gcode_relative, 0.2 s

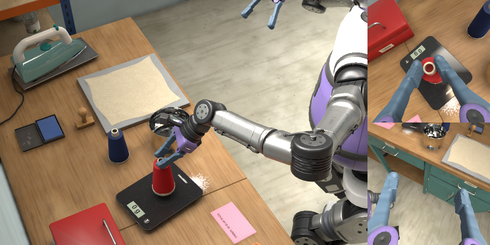R 404 -95 242, 30 75 -59, 89 -44 -11, 100. L 522 513 165, 60 32 -73, 47 -88 0, 20. Camera 39 1546 1471, 26 -65 -71, -94 -33 -4

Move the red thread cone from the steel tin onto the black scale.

T2 G91 G1 X-0.2 Y-0.8 Z-9.7 A0.0 B0.0 C0.0 S0.0
